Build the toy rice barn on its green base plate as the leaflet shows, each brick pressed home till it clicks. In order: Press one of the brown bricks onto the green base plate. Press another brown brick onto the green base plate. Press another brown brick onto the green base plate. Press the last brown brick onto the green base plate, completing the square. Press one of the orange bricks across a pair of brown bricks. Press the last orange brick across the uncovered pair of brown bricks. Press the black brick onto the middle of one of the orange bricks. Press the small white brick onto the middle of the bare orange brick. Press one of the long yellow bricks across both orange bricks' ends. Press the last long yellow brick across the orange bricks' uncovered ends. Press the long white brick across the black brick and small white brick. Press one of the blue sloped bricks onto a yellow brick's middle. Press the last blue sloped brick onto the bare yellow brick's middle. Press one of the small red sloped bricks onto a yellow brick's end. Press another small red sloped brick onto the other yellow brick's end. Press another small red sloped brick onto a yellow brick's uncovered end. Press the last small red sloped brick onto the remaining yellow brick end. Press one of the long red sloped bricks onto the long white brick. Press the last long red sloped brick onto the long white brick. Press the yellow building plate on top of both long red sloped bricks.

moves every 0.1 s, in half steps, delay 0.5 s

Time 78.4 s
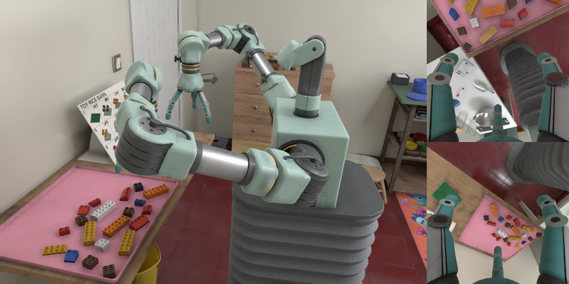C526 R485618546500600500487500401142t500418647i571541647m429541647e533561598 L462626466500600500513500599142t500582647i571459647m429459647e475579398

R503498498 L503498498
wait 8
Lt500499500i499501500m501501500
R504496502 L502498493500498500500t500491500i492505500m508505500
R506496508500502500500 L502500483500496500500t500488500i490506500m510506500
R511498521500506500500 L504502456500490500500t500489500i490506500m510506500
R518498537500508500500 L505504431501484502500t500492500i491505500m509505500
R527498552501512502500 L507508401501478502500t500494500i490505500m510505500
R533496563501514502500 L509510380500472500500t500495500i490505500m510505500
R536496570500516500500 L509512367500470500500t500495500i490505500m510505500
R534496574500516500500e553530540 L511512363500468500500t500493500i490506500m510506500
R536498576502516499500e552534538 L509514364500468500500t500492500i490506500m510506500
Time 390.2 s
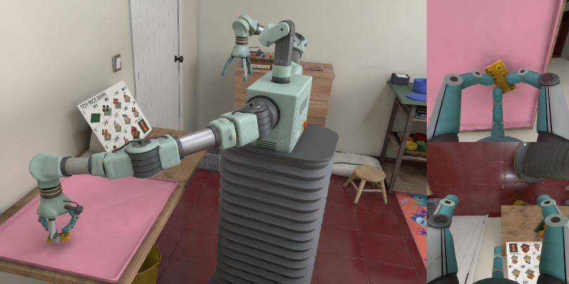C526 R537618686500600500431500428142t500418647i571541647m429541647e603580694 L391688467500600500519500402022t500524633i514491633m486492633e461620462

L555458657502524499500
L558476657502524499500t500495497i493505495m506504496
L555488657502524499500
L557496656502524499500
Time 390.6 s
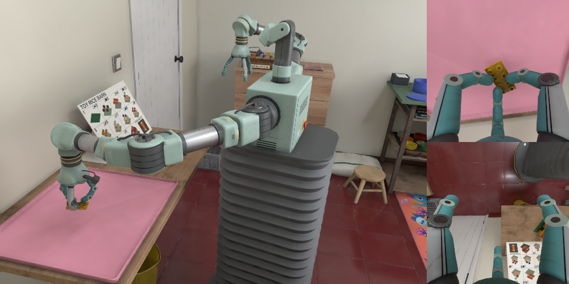C526 R537618686500600500431500428142t500418647i571541647m429541647e603580694 L400675491500600500507500400022t500524633i514491633m486492633e463614459

L557498656500522500500
L557498656500522500500
L557498656500522500500
L555498654502524499500
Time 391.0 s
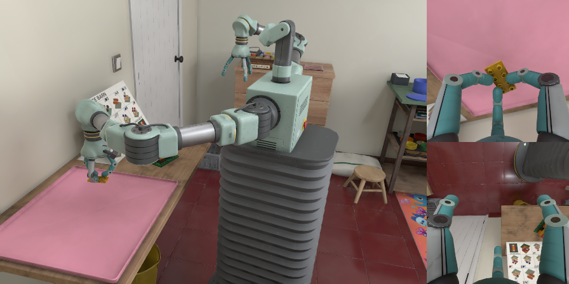C526 R537618686500600500431500428142t500418647i571541647m429541647e603580694 L410667517499600500493500400022t500524633i515491633m486492633e458611466

L555498654502524499500
L555498654502524499500
L557498653500522500500
L557498653501522502500
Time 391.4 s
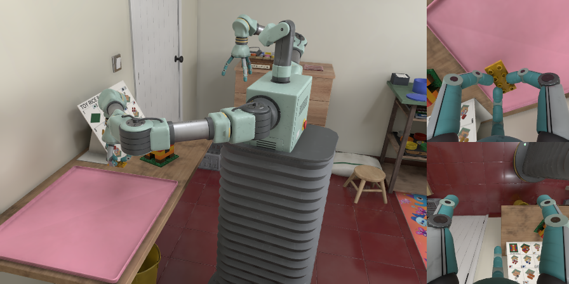C526 R537618686500600500431500428142t500418647i571541647m429541647e603580694 L419667544500600499480499402022t500524633i515491633m486492633e452612482

L556496651501522502500
L553496648503522500500
L550498638502520499500
L543504616502518499500
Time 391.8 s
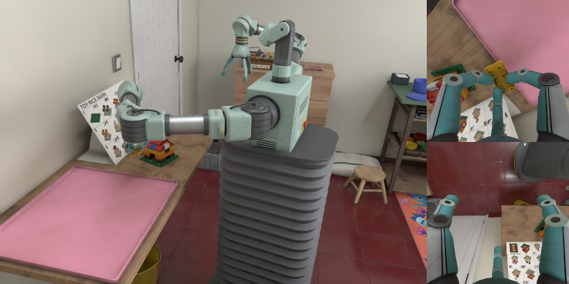C526 R537618687500600500431500428142t500418647i571541647m429541647e603580694 L429667571500600499466500406022t500524633i515491633m486492633e447612503

L534510587501514502500
L521514554
L512516526501504502500
L505514509
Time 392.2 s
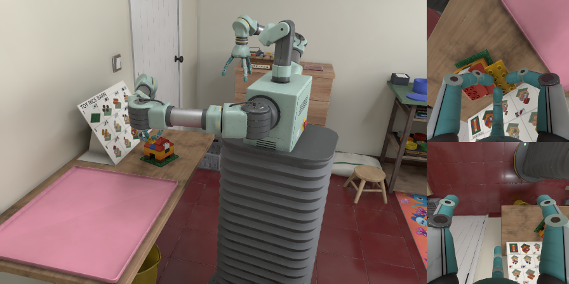C526 R537618687500600500431500428142t500418647i571541647m429541647e603580694 L439667597500600499454499411022t500524633i515491633m486492633e449612528

L503508500
hold
hold
hold
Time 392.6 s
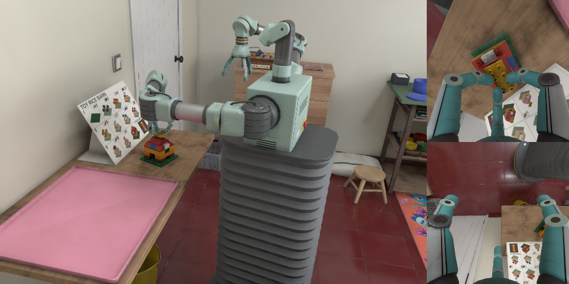C526 R537618687500600500431500428142t500418647i571541647m429541647e603580693 L446668615500600499446499416022t500524633i515491633m486492633e454612544

hold
hold
L500498493
L498498491
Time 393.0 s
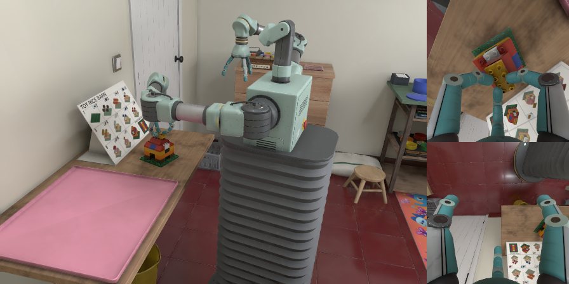C526 R537618686500600500431500428142t500418647i571541647m429541647e603580693 L446671616500600500446500416022t500524633i515491633m486492633e455613546

hold
hold
hold
hold
hold
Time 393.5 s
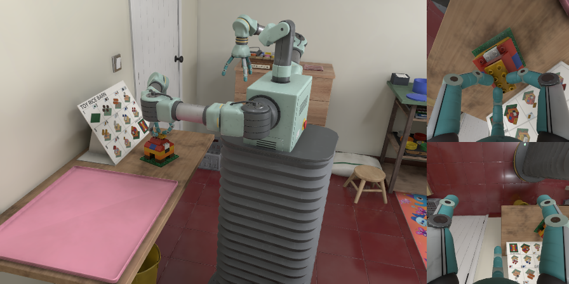C526 R537618687500600500431500428142t500418647i571541647m429541647e603580693 L446671616500600500446500416022t500524633i515491633m486492633e454613546

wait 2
L502498499
L504500502500498500500
L504502505
L504504502
L502504499
L500506497
L500506497
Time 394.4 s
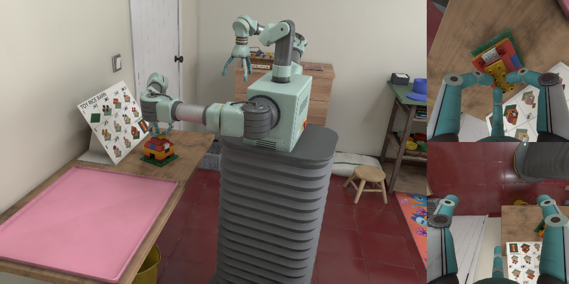C526 R537618687500600500431500428142t500418647i571541647m429541647e603580693 L446671615500600500446500416022t500524633i515491633m486492633e454613545

hold
L502500496
Lt500493497i492505495m507504495
Lm508505495
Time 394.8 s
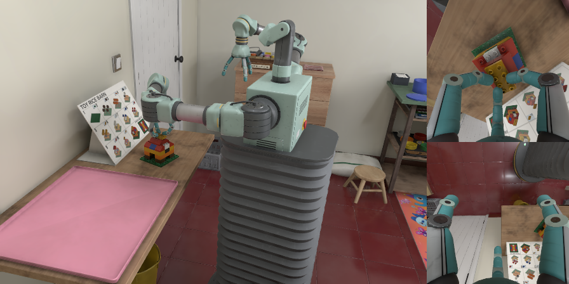C526 R537618687500600500431500428142t500418647i571541647m429541647e603580693 L446672616500600499447499415022t500524633i515491633m486492633e455614546

Lt500492496i491506494
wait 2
L502504496t500491496i489507493m510506493
L502510496t500489494i487508491m512507491
L502516496m513507491
L502522496
L502528496
L502532496
L502530496
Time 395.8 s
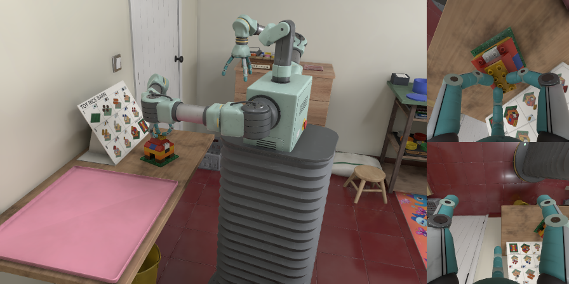C526 R537618687500600500431500428142t500418647i571541647m429541647e603580693 L446673616500600500447499415022t500524633i514491633m486492633e455615546

L502532496
hold
hold
L502518496
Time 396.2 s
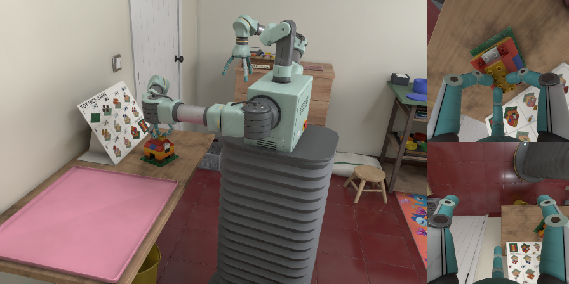C526 R537618686500600500431500428142t500418647i571541647m429541647e603580694 L446674616499600500447499415022t500524632i514491632m486492632e455615546

L502506496t500491497i490506494m510506494
L502498496t500497499i496502498m504502498
L502494496t500501500i501500500m499500500
L502492496t500502500i502499500m498499500
L502488496t500500499i500500499m500499500
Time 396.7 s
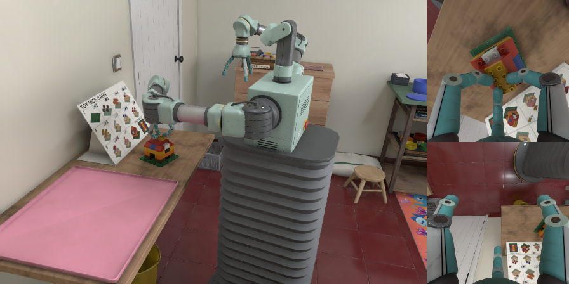C526 R537618686500600500431500428142t500418647i571541647m429541647e603580694 L446674616499600500447499415023t500525631i515491631m486492631e455616547

L504482495t500501500i502499500m498499500
L504474495t500507502i511494501m489493501
L504460495t500511508i519489510m481489510
L503448490t500523514i520488513m479488513
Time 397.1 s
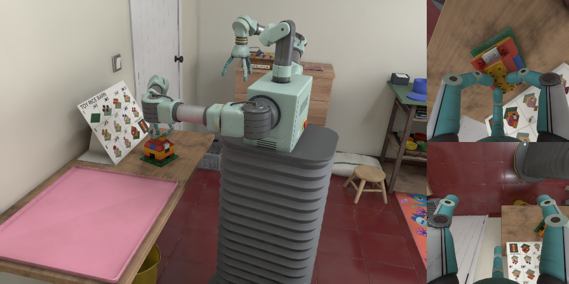C526 R536618687500600500431500428142t500418647i571541647m429541647e603580693 L446674616500600499447499415023t500525632i515491632m486492632e455615547

L506434472t500517512i516491511m484491511
L512428450t500510507i511494507m489494507
L518424428
L521428413
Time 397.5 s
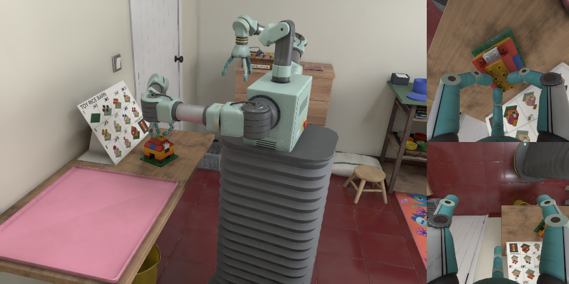C526 R537618687500600500431500428142t500418647i571541647m429541647e603580693 L446672616500600500447499415028t500527632i517490632m483490632e455614546

L523440415
L521452426t500501500
L514474449
L508488468
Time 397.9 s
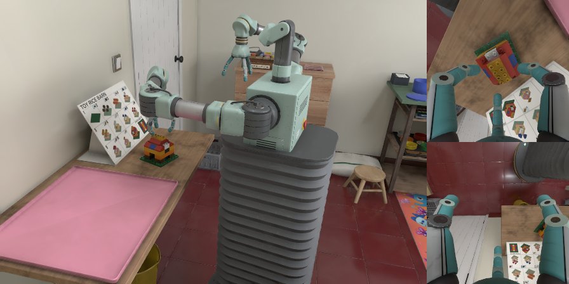C526 R537618687500600500431500428142t500418647i571541647m429541647e603580693 L447662613500600500447500415075t500548646i538478645m462478645e453607542

L505500486
L502504493
hold
hold
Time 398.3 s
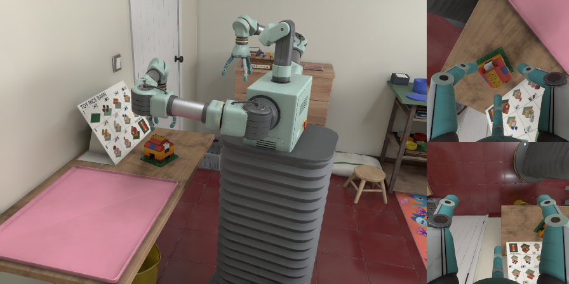C526 R537618686500600500431500428142t500418647i571541647m429541647e603580693 L450651599499600500447500415079t500547646i542476647m458476647e450601529

hold
hold
hold
hold
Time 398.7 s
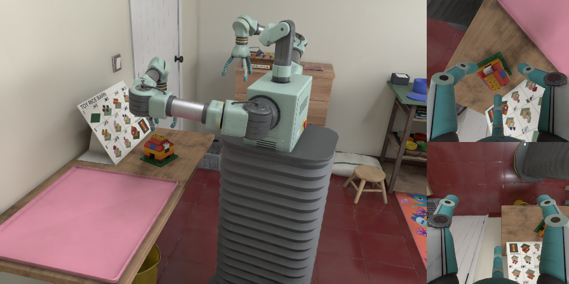C526 R537618687500600500431500428142t500418647i571541647m429541647e603580693 L450650596500600500447500415080t500548646i542476647m458476647e449601526

hold
hold
hold
hold
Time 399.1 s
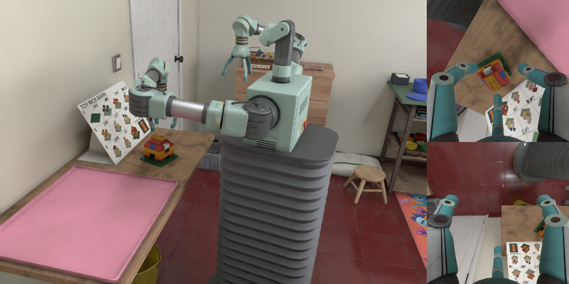C526 R537618687500600500431500428142t500418647i571541647m429541647e603580693 L450651595500600500447499415080t500548646i542476647m458476647e449601526

hold
hold
hold
hold
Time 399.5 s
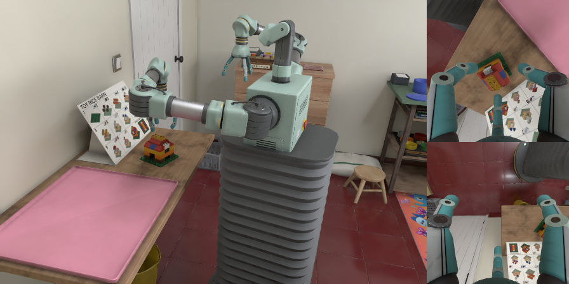C526 R537618687500600500431500428142t500418647i571541647m429541647e603580693 L450651596500600500447499415080t500548646i542476647m458476647e449601526

done
